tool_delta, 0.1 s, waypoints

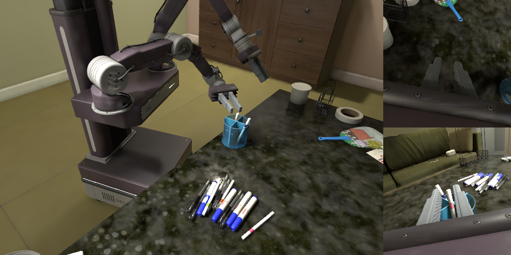R 166 500 849, 29 8 -95, -96 0 -29, 24. L 314 460 1043, 54 73 -42, -61 -1 -79, 24. Camera 633, 0 57 82, 100 0 0

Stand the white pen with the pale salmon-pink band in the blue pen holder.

R506501494500500500500 L500500499499501501500
